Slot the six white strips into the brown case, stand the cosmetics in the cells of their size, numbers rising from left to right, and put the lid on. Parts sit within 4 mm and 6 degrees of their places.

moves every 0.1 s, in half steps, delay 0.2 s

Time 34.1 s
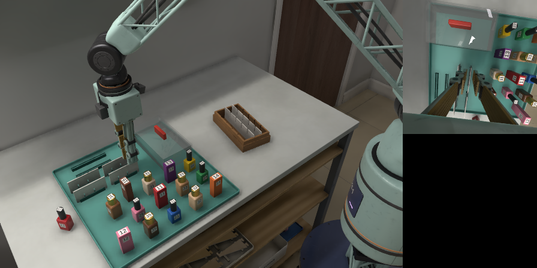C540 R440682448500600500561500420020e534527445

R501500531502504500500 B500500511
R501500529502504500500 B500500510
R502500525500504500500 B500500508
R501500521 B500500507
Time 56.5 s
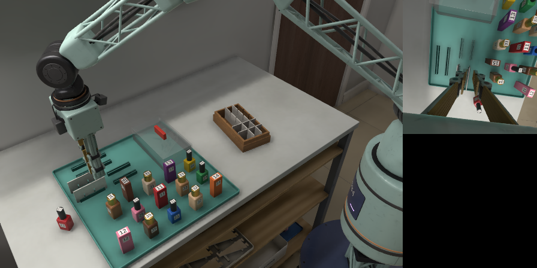C540 R419680430502600500561499421020e522540435

hold
hold
hold
R500524500
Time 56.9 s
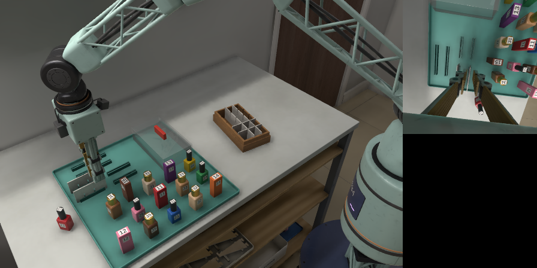C540 R418682430500600500561500421020e522541435

R500546500
R500540502
R500514500500500500480
R502500500
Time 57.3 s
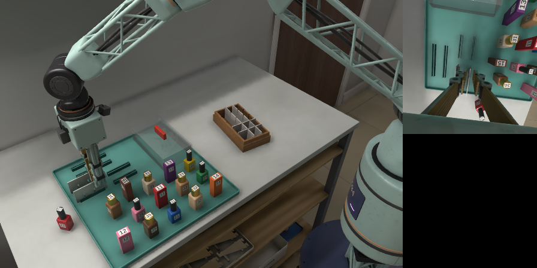C540 R418688430500600500561500421020e520543435

R500504500
hold
hold
hold
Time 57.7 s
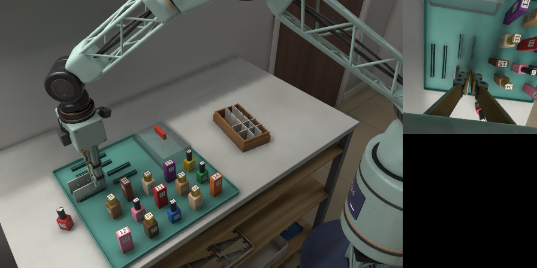C540 R418689430500600500561500421006e519544435

R500496500
R502476500
R505450503500496500500
R522422513500482500500
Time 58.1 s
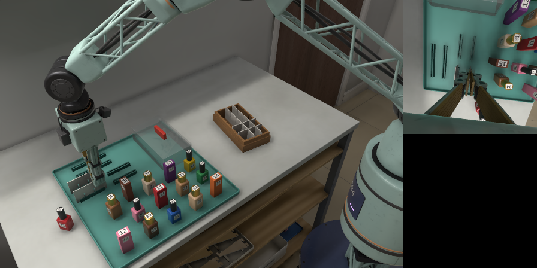C540 R418689430500600500561500421001e519544435

R543410528500466500500
R566422544500448500500
R579444555500436498500
R585466559501430496500
